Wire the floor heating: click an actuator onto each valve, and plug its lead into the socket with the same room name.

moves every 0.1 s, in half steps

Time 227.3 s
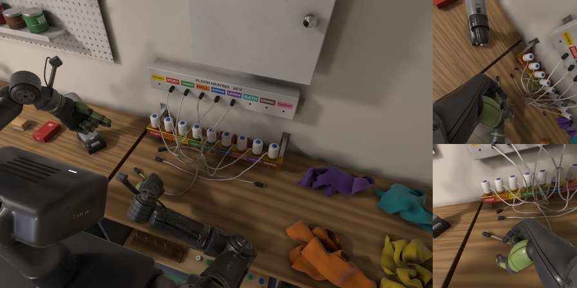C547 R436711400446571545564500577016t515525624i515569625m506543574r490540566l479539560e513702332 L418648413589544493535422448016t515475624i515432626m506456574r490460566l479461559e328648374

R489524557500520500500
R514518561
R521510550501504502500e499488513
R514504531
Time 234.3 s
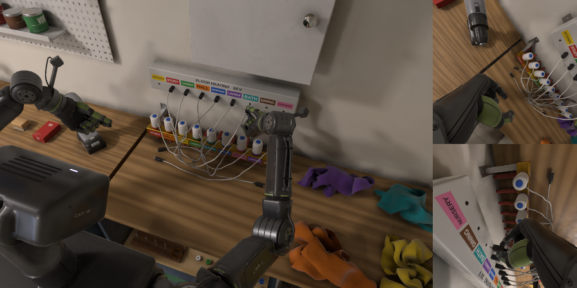C547 R531664440459507591509600497002t517533624i517556626m506545562r490543556l478542551e538676335 L419647413589544493535422448016t515475624i515432626m506456574r490460566l479461559e328648375

hold
hold
R501502504
R503504507
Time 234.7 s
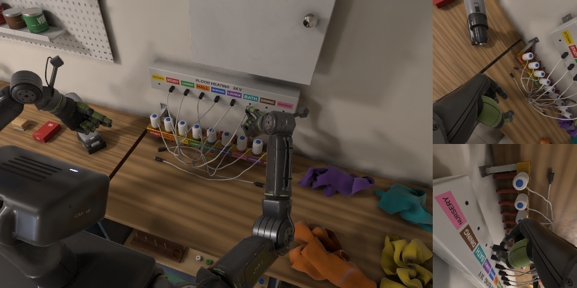C547 R531665440459507591509600496002t517533624i517556626m506545562r490543556l478542551e537676335 L419647413589544493535422448016t515475624i515432626m506456574r490460566l479461559e328648375

R503502509
R505500509
R505498509
R505498507
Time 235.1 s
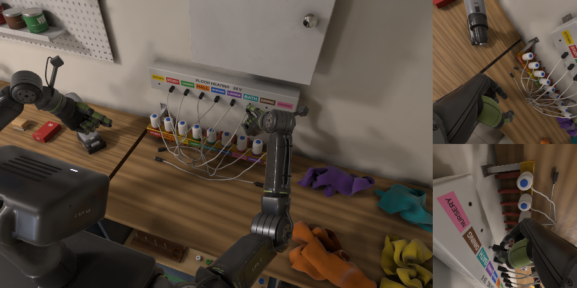C547 R532665443459507591509600496002t517533624i517556626m506545562r490543556l478542551e536675336 L419647413589544493535422448016t515475624i515432626m506456574r490460566l479461559e328648375

R503500503
R504502500
R504498500t503516495i502484494
R504494500t503519493i502481492
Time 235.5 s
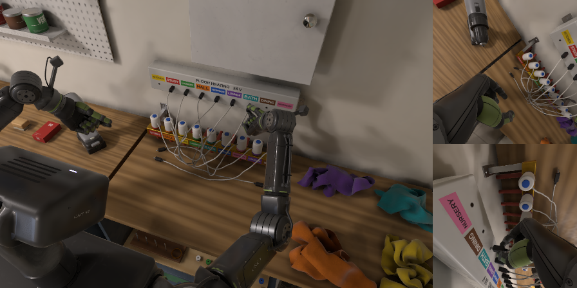C547 R532665443459507591509600497002t516534624i517556626m506545562r490543556l478542551e536674337 L419647413589544493535422448016t515475624i515432626m506456574r490460566l479461559e328648375

R501494502t504521492i504478490
R497496503t504524491i505476489
R498496505t504526489i505473487
R502496506t504527488i506472486
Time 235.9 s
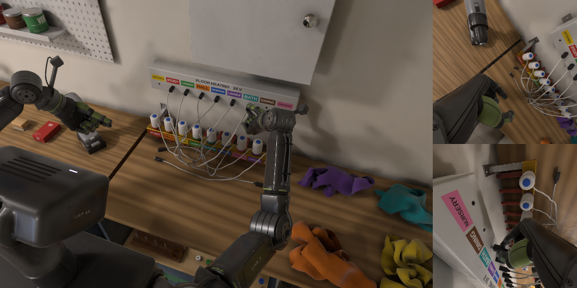C547 R532665444459507591509600496001t516534624i516556626m506545562r490543556l478542551e536674338 L419647413589544493535422448016t515475624i515432626m506456574r490460566l479461559e328648375

hold
hold
hold
R501496504
R502496506
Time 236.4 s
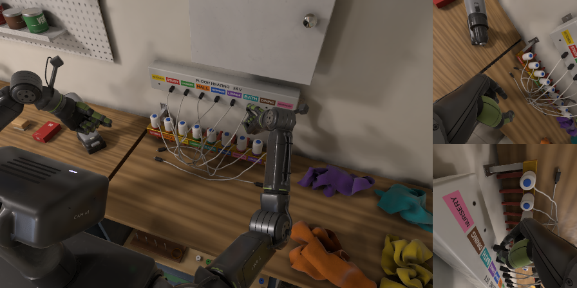C547 R532665444459507591509600496001t516535624i516556626m506545562r490543556l478542551e536673338 L419647413589544493535422448016t515475624i515432626m506456574r490460566l479461559e328648375

R503494507
R502494510
R502494512
R502494512
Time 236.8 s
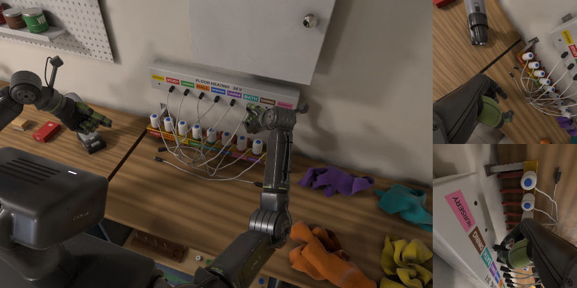C547 R533665445459507591509600496000t515535623i516557626m506545562r490543556l478542551e535672339 L419647412589544493535422448016t515475624i515432626m506456574r490460566l479461559e328648375

R502494510503500501500
hold
hold
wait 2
Rt506525490
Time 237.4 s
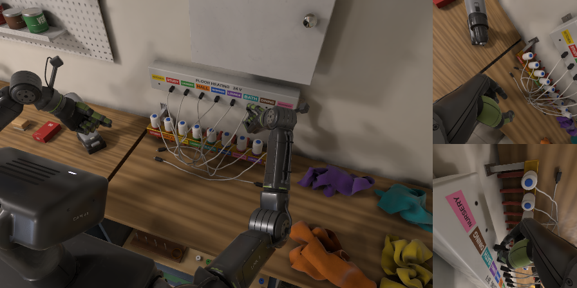C547 R533665445458507591508600496000t515536623i516557626m506545562r490543556l478542551e535672339 L419647412589544493535422448016t515475624i515432626m506456574r490460566l479461559e328648375

R501496508
R502494510
R504494516
hold
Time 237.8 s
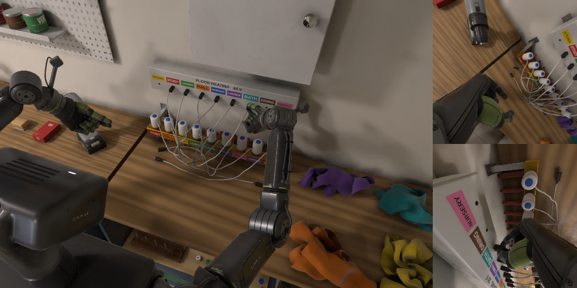C547 R533665445458507591508600496001t516535624i516557626m506545562r490543556l478542551e535672339 L419647412589544493535422448016t515475624i515432626m506456574r490460566l479461559e328648375

R501494515t502526489
hold
hold
hold
R501496504t502520492i504477490
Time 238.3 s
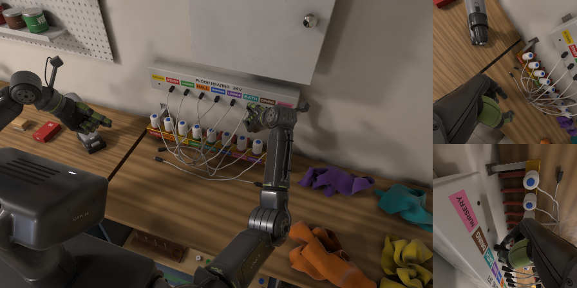C547 R533665446458507591508600496000t515535624i516557626m506545562r490543556l478542551e535672339 L419647412589544493535422448016t515475624i515432626m506456574r490460566l479461559e328648375

R500498500t501507498i502492497
R500498500t500499500i500501500
R501498497t499497500i498503500
R506496487t500495500i499505500
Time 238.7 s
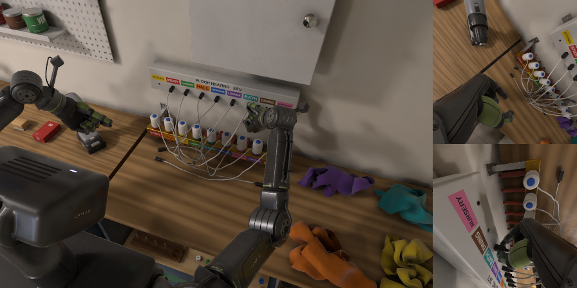C547 R533665446459506591508600497004t515533624i516559626m506545562r490543556l478542551e535672339 L419648413589544493535422448016t515475624i515432626m506456574r490460566l479461559e328648375

R510496471t500489500i499512499m500499505r500498504l501498502
R515492448499498498500t500491500i499509499m500499504r500499503l500499503
R515490426498494494500t500496500m500499508r500498507l501498506
R505486411498486488500m500500505l500499504e541516449
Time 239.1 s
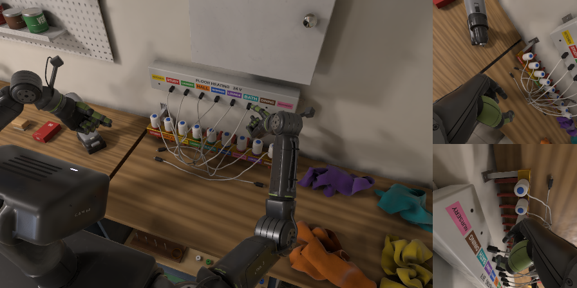C547 R535664436457508590510599496018t515524624i515569625m506544567r490541560l478540554e540676333 L419647413589544493535422448016t515475624i515432626m506456574r490460566l479461559e328648374

R488484400497478480500i500499500m500501504r500500504
R466486397497472474500m500500502r500500502l500500502
R447490402495468470500m500500502r500500502
R425500419497466469500m500500502
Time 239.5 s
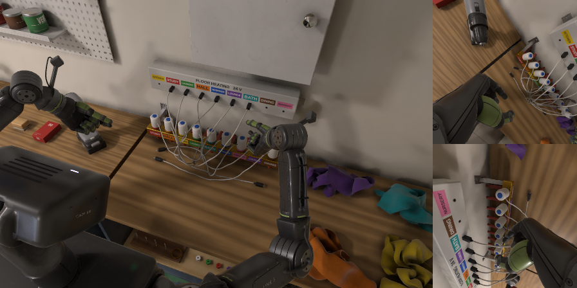C547 R529661414444519581529596497016t515525624i515569625m506544572r490541565l478539558e548679322 L420647413589544493535422448016t515475624i515432626m506456574r490460566l479461559e328648375

R406510437501466468500m500500502r500500501l500500501
R396520449503464467500m500500502r500500501
R390524456505464466500
R386524457505466466500l501500501
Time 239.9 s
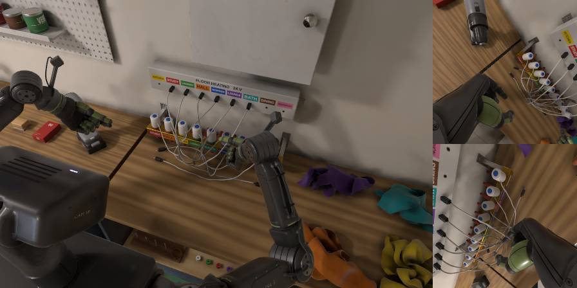C547 R507665402432533565550586509016t515525624i515568625m507543574r490540566l478539559e547681321 L419647413589544493535422448016t515475624i515432626m506456574r490460566l479461559e328648375

R388524456505466468500
R393524459505466468500
R402528462507466467500
R425532470514464469500
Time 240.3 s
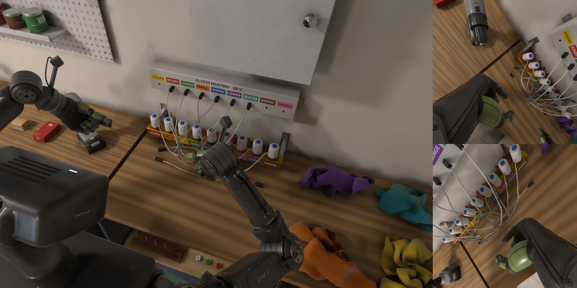C547 R483672393427548549565570527016t515525624i515568625m507543574r490540566l479539560e542682326 L419647413589544493535422448016t515475624i515432626m506456574r490460566l479461559e328648375

R447538477519462471500e503510490
R467542485524462472500
R479544491528462472500
R484548491531462474500
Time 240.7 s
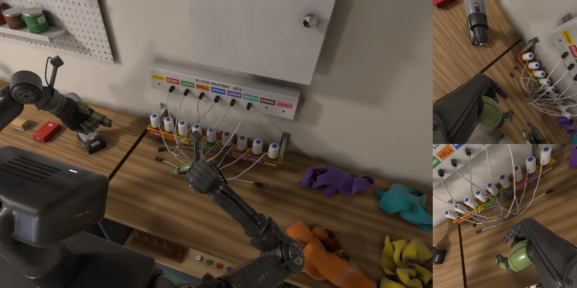C547 R474682390427557536566548557016t515525624i515568625m507543574r490540566l479539560e544685322 L419647413589544493535422448016t515475624i515432626m506456574r490460566l479461559e328648375

R484548491531462474500
R484546491529462474500
R484546491529462474500
R481546494529464474500
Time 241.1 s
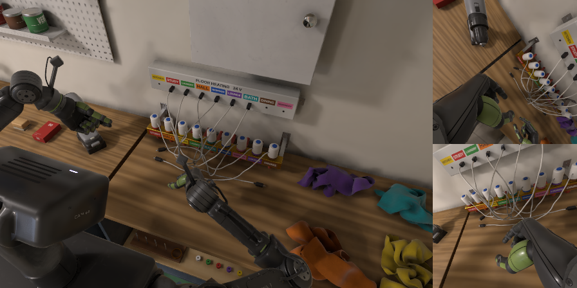C547 R470693388429565528552521583016t515525624i515568625m507543574r490540566l479539560e547689312 L419647413589544493535422448016t515475624i515432626m506456574r490460566l479461559e328648375

R473548497525470476500
R453550507519480482500e476526505
R432550519513492489500e451540529
R419550530507504495500e424552543
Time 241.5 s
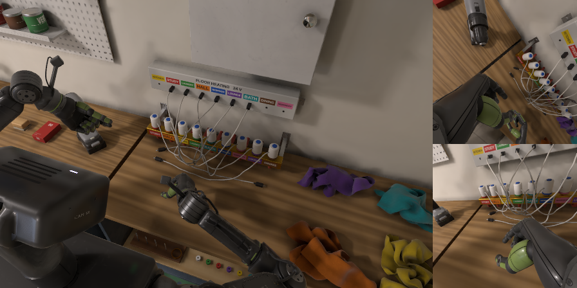C547 R460704390435571527539501592016t515525624i515568625m507543574r490540566l479539560e541695313 L420647413589544493535422448016t515475624i515432626m506456574r490460566l479461559e328648375

R416548538502512499500e413550547
R440536550500512500500e427530544
R472524562500508500500
R506514573
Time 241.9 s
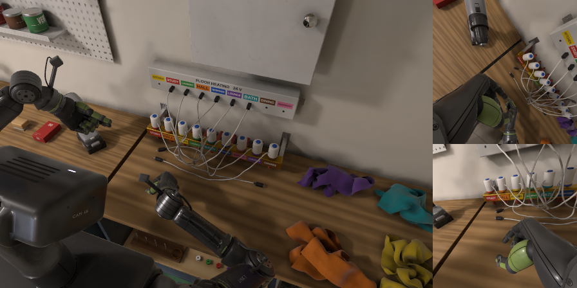C547 R447713401437571532545500589016t515525624i515568625m507543574r490540566l479539560e526703322 L419648413589544493535422448016t515475624i515432626m506456574r490460566l479461559e328648375

R528506581
R538502584e501472532
R535502583e498470535
R534500579e494472534
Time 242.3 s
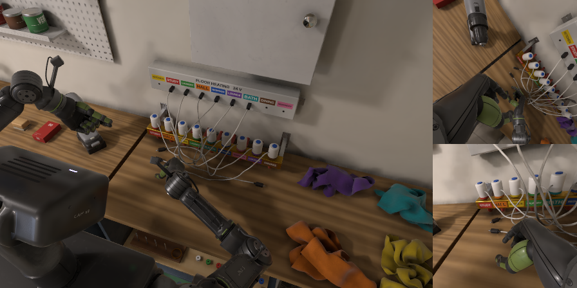C547 R453715419437571532545501589016t515525624i515568625m507543574r490540566l479539560e525697329 L420647413589544493535422448016t515475624i515432626m506456574r490460566l479461559e328648375

R532500574e490474531
R523498556e490480525
R517498534e494488517
R510498515e496494508
